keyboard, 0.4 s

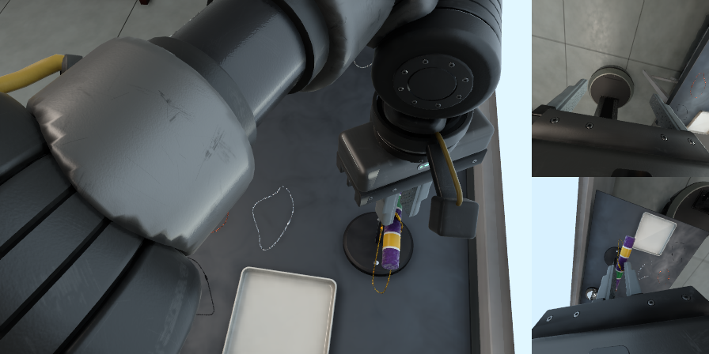R 83 416 227, 0 100 -1, -95 0 -32, 16. L -530 475 507, 0 100 0, 98 0 -20, 110. Camera 713, -9 83 54, 99 11 0

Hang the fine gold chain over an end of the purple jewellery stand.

R> a4 r16 w1 z14
